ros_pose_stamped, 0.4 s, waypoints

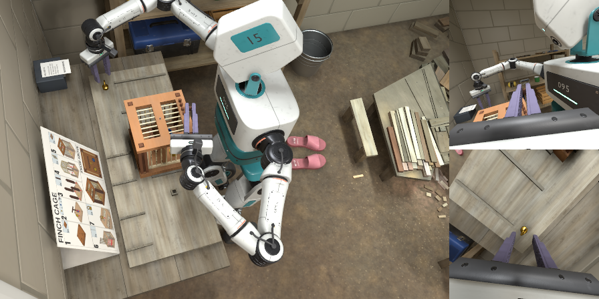R 523 -401 962, 0 0 -100, 85 53 0, 46. L 281 12 1233, -27 -96 -7, -96 27 -1, 11. Base. Camera 542 706 2328, -26 -41 -87, -94 32 12
right_pose: {position: {x: 0.5232, y: -0.4008, z: 0.9623}, orientation: {x: 0.486, y: 0.874, z: 0.002, w: 0.001}}
right_gripper: {position: 0.0458}
left_pose: {position: {x: 0.2807, y: 0.0122, z: 1.2331}, orientation: {x: 0.440, y: -0.583, z: 0.416, w: 0.542}}
left_gripper: {position: 0.0106}
base: {forward: 0.0000, left: 0.0000, turn_left: 0.000}

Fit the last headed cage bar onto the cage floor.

left_pose: {position: {x: 0.2800, y: 0.0121, z: 1.1720}, orientation: {x: 0.441, y: -0.584, z: 0.415, w: 0.540}}
left_gripper: {position: 0.0000}
base: {forward: -0.0002, left: 0.0000, turn_left: 0.000}
